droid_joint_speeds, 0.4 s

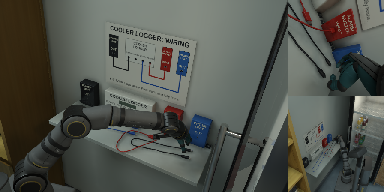R joints 59 31 -8 71 32 42 -78, 356 -511 49, -8 -39 -92, 98 -20 0, 14, tips 14 21 91, 14 58 91, 5 36 62. Torso joints 447. Base. Camera -459 -454 746, 85 15 -51, 21 -97 7

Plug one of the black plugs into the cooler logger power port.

[0.12, 0.00, 0.12, 0.11, 0.11, -0.10, -0.35, 0.83, 0.000, 0.000, 0.000, 0.000, 0.000, 0.000, 0.000, 0.000, 0.000, 0.000, 0.000, 0.000, 0.000]
